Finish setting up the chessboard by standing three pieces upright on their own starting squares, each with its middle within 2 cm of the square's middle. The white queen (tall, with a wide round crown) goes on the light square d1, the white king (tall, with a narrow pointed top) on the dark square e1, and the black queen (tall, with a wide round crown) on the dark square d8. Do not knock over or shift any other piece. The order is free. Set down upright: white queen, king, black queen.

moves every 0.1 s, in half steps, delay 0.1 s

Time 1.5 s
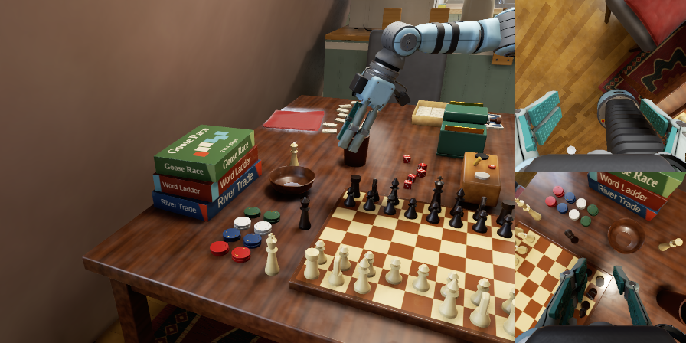C526 R545581465456590498494499600044e631527471 L578575270500600500467500594120e634524290

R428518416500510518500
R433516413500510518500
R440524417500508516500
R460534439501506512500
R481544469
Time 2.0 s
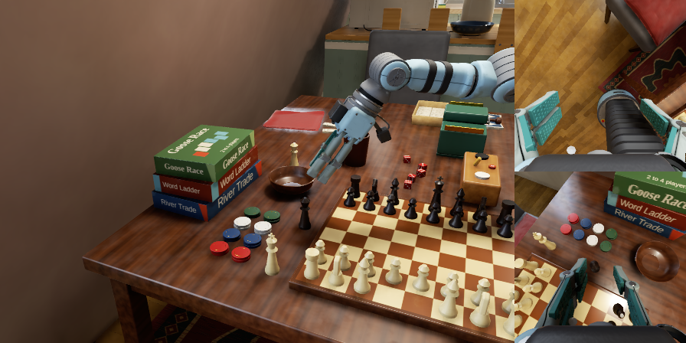C526 R527589443444583501502500600044e620544448 L577575270500600500467500594120e634524290

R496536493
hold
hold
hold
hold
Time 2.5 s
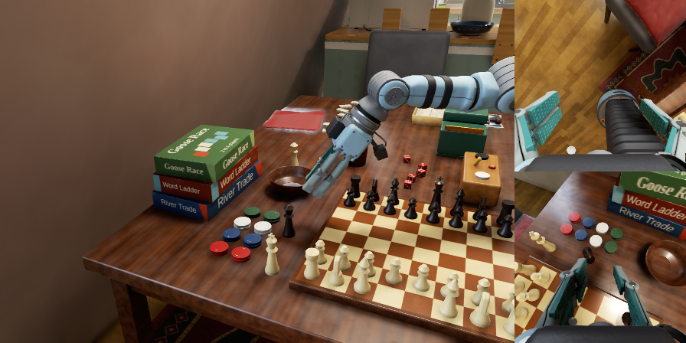C526 R526594442443582502503500600044e619547443 L578575270500600500467500594120e634524290

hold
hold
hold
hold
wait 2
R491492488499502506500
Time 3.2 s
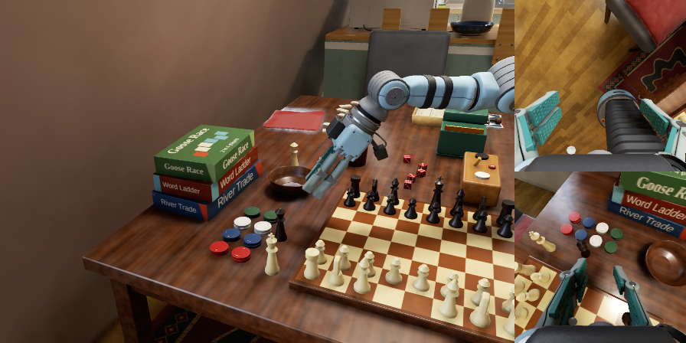C526 R526594442443582502503500600044e619547443 L578575270500600500467500594120e634524290

R480480474501506514500
R468470460503508522500
R463464453502510526500
R468466458501508524500
R476476468500506518500
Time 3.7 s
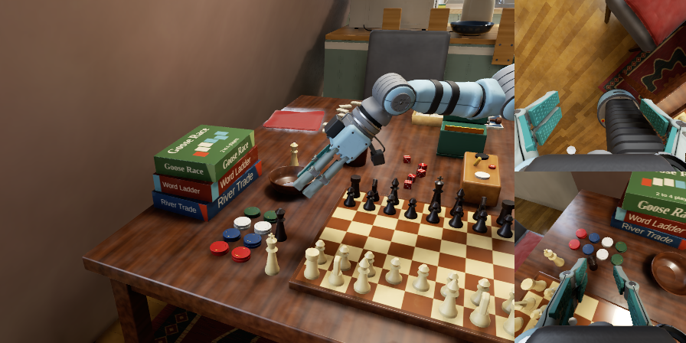C526 R520589434432573506509500600044e619550437 L578575270500600500467500594120e634524290

R488488484
R497496495501500504500
R500498502500500502500
hold
hold
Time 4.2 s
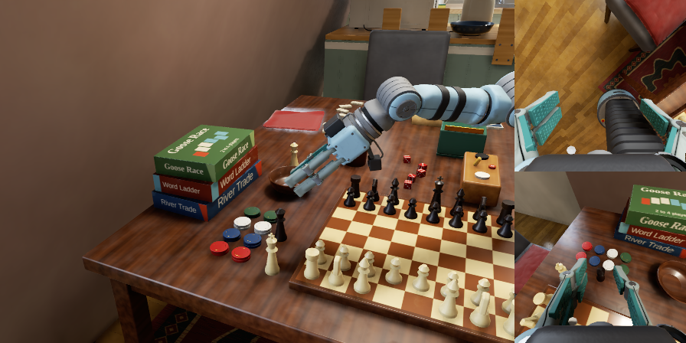C526 R517585430426567508511500599044e619551433 L578575270500600500467500594120e634524290

hold
R500510500e500510500 L500510500e500510500
R500526500e500526500 L500526500e500528500
R500540500e500542500 L500538500e500542500
R500538500e500542500 L500538500e500542500
R500528500e500530500 L500528500e500530500
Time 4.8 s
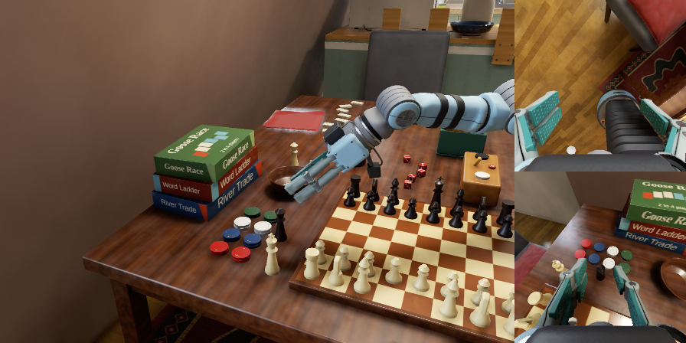C526 R517591430426567508511500599044e619556433 L578580270500600500467500594120e634529290

hold
hold
hold
hold
L500502500
